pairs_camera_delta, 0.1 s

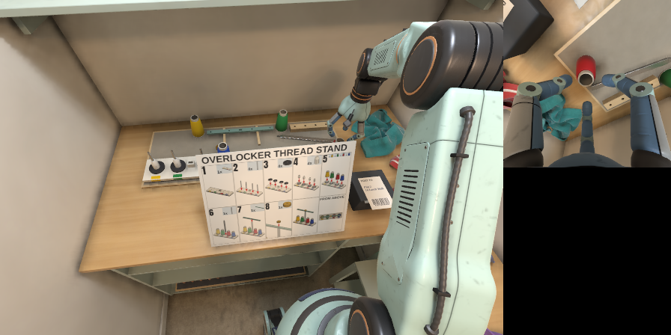R 320 -120 791, -1 59 81, -49 -71 51, 52, tips 0 -34 146, 30 17 147, -30 17 147. Base. Camera 707, 0 -59 -81

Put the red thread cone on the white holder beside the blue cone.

position x=+0 y=+6 z=+6 grip=+1 thumb thumb_x=+0 thumb_y=+0 thumb_z=+0 index index_x=+1 index_y=+1 index_z=+0 middle middle_x=+0 middle_y=+1 middle_z=+0 | base forward=+0 left=+0 turn_left=+0.0
